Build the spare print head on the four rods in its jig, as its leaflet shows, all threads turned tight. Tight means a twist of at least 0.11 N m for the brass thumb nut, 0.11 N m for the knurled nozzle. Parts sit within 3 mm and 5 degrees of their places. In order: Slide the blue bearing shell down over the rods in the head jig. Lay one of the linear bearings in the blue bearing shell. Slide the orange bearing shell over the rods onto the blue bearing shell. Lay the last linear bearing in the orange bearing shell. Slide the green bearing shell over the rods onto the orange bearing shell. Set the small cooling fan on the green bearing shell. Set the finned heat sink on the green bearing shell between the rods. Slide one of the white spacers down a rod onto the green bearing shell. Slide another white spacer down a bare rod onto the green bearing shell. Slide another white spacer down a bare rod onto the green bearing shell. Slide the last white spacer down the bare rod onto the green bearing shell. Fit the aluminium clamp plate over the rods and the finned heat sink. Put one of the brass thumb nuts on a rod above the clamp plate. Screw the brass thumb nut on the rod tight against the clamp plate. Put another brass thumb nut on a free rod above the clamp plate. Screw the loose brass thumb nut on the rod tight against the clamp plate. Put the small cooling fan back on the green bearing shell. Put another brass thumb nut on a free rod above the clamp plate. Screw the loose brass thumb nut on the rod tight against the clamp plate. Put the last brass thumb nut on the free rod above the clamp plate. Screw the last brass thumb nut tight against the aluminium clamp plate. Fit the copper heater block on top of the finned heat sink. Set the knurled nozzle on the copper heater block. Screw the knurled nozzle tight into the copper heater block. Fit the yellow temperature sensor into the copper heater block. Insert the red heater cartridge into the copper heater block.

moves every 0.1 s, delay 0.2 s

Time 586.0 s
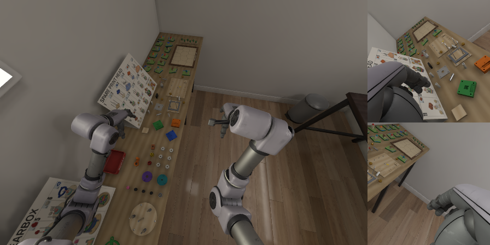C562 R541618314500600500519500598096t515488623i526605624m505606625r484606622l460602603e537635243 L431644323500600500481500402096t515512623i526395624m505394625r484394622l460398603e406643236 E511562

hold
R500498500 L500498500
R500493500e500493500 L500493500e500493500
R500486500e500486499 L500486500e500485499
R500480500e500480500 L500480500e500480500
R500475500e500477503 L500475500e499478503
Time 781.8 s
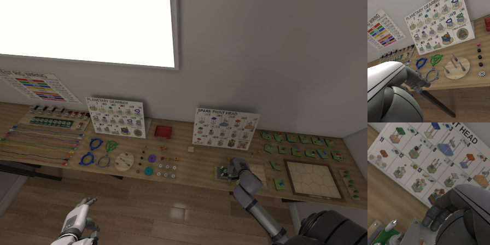C557 R573700300502600500513500599041t514514624i523570625m505572625r488543556l472540551e602633203 L404667246500600500546500411096t515512623i526395624m505394625r484394622l460398603e447643154 E472558

hold
R495501501
R490502502501500501500
R485503502501501501500
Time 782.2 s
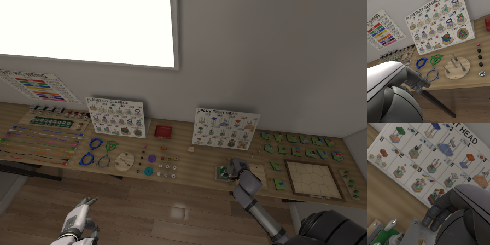C557 R573700300503600500513500599041t514514624i523570625m505572625r488543556l472540551e601633203 L404667246500600500546500411096t515512623i526395624m505394625r484394622l460398603e447643154 E472558

R485503502501501500500
R489503502501501500500
R495504501
hold
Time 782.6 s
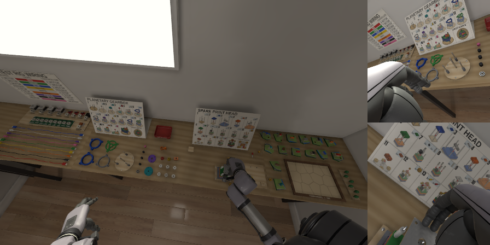C557 R567701301503600501514498599041t514514624i523570625m505572625r488543556l472540551e593637202 L404667246500600500546500411096t515512623i526395624m505394625r484394622l460398603e447643154 E472558

hold
hold
R501501500
R500502500
R500503500
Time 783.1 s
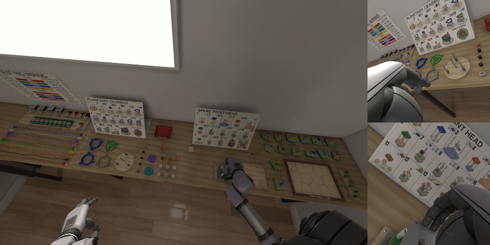C557 R566702301503600502514498599041t514514624i523570625m505572625r488543556l472540551e591638202 L404667246500600500546500411096t515512623i526395624m505394625r484394622l460398603e447643154 E472558

R500504500
R500505500
R500505500
R500504500
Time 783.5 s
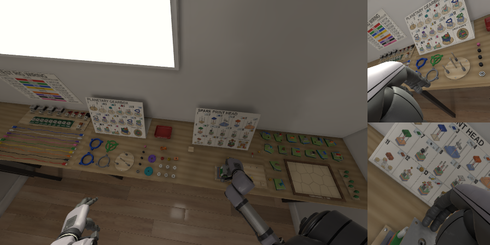C557 R567703301503600501514498599041t514514624i523570625m505572625r488543556l472540551e591638202 L404667246500600500546500411096t515512623i526395624m505394625r484394622l460398603e447643154 E472558

R500504500
R500504500
R500504500
R500503500
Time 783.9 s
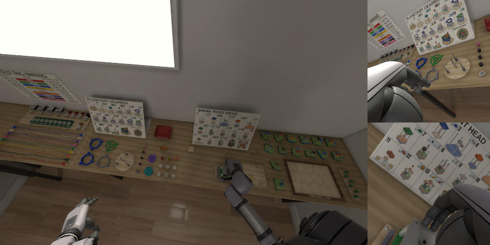C557 R567706301503600501514498599041t514514624i523570625m505572625r488543556l472540551e591638202 L404667246500600500546500411096t515512623i526395624m505394625r484394622l460398603e447643154 E472558

R500504500
R500505500
R500505500
R500504500
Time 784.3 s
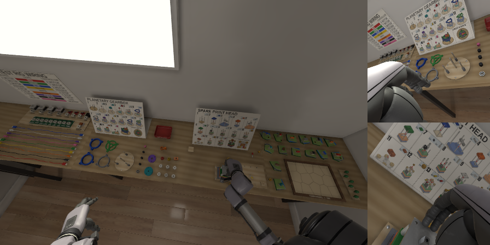C557 R567707301503600502514498599041t514514624i523569625m505572625r488543556l472540551e590638202 L404667246500600500546500411096t515512623i526395624m505394625r484394622l460398603e447643154 E472558

R500504500
R500504500
R500500500
hold
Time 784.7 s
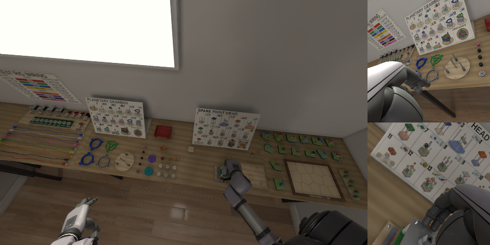C557 R567709301503600502514498599041t514514624i523569625m505572625r488543556l472540551e590639203 L404667246500600500546500411096t515512623i526395624m505394625r484394622l460398603e447643154 E472558

hold
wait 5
R500501499501500501500
hold
R500502500
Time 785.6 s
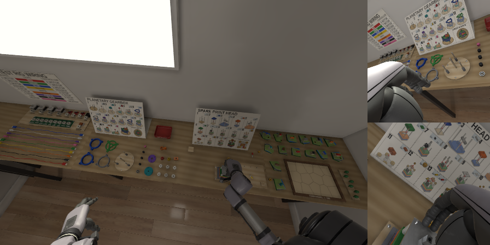C557 R567709301503600501514498599041t514514624i523569625m505572625r488543556l472540551e590639203 L404667246500600500546500411096t515512623i526395624m505394625r484394622l460398603e447643154 E472558

R500502501
R500502500
R500503500
hold
